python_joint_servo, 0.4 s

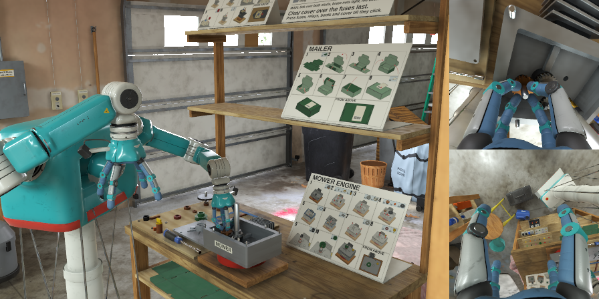R joints 73 75 -39 111 107 -113 -33, 388 -326 443, 0 1 -100, 0 100 1, 126, tips 0 -73 123, 72 0 123, 0 72 123, -72 0 123. L joints 37 57 -48 114 -120 86 87, 413 279 135, 12 -4 -99, 85 52 9, 18, tips 0 15 122, 15 0 123, 0 -16 123, -16 0 123. Torso joints 637. Base. Camera 906 -1187 751, -31 93 -21, 95 32 -2
right.servo_j([1.280, 1.309, -0.679, 1.938, 1.863, -1.972, -0.577])
right.gripper.move(0.126)
right.move_thumb(0.000, -0.073, 0.123)
right.move_index(0.072, 0.000, 0.123)
right.move_middle(0.000, 0.072, 0.123)
right.move_ring(-0.072, 0.000, 0.123)
left.servo_j([0.651, 0.988, -0.838, 1.985, -2.089, 1.499, 1.522])
left.gripper.move(0.018)
left.move_thumb(0.000, 0.015, 0.122)
left.move_index(0.015, 0.000, 0.123)
left.move_middle(0.000, -0.016, 0.123)
left.move_ring(-0.016, 0.000, 0.123)
torso.move(0.637)
base.move(0.000, 0.000, 0.000)

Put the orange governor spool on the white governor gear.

right.servo_j([1.282, 1.308, -0.679, 1.941, 1.864, -1.973, -0.572])
left.servo_j([0.647, 1.121, -0.756, 2.078, -1.969, 1.528, 1.464])
left.gripper.move(0.019)
left.move_thumb(0.000, 0.016, 0.123)
left.move_index(0.017, 0.000, 0.123)
left.move_middle(0.000, -0.017, 0.123)
